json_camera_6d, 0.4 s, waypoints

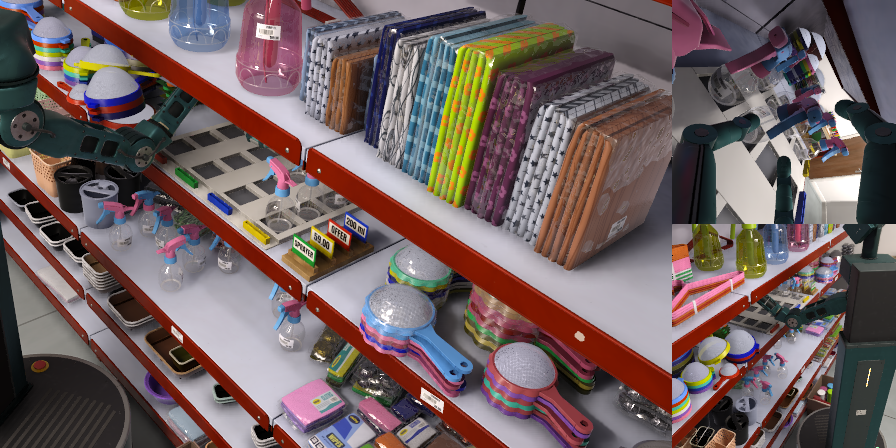R -133 -226 1821, 72 62 -31, -38 -2 -92, 86, tips 0 -41 152, 63 37 152, -35 20 152. Base. Camera 1315, 12 -82 -56
{"arm": {"position": [-0.133, -0.226, 1.821], "rotation": [0.579, -0.784, -0.226, -0.385, -0.018, -0.923], "gripper": 0.086, "thumb": [0.000, -0.041, 0.152], "index": [0.063, 0.037, 0.152], "middle": [-0.035, 0.020, 0.152]}, "base": [0.000, 0.000, 0.000]}

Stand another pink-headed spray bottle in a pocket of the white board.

{"arm": {"position": [-0.230, -0.223, 1.810], "rotation": [0.555, -0.805, -0.209, -0.337, 0.012, -0.941], "gripper": 0.087, "thumb": [0.000, -0.041, 0.152], "index": [0.064, 0.036, 0.152], "middle": [-0.035, 0.020, 0.152]}, "base": [0.000, 0.000, 0.000]}
